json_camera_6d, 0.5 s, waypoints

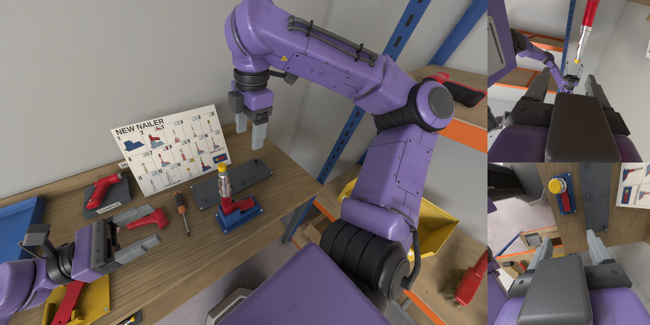R 14 -69 414, -1 70 72, -49 -63 60, 68. L -205 134 355, 86 -37 36, -51 -61 60, 70. Base. Head -34 46. Camera 621, 0 -69 -72
{"right": {"position": [0.014, -0.069, 0.414], "rotation": [-0.871, 0.347, -0.348, -0.491, -0.627, 0.604], "gripper": 0.068}, "left": {"position": [-0.205, 0.134, 0.355], "rotation": [0.001, 0.697, 0.718, -0.514, -0.615, 0.598], "gripper": 0.070}, "base": [0.000, 0.000, 0.000], "head": [-0.601, 0.803]}

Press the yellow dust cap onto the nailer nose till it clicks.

{"right": {"position": [0.057, -0.092, 0.434], "rotation": [-0.872, 0.351, -0.342, -0.490, -0.627, 0.606], "gripper": 0.068}, "left": {"position": [-0.206, 0.134, 0.356], "rotation": [0.002, 0.697, 0.717, -0.513, -0.615, 0.599], "gripper": 0.070}, "base": [0.000, 0.000, 0.000], "head": [-0.599, 0.802]}
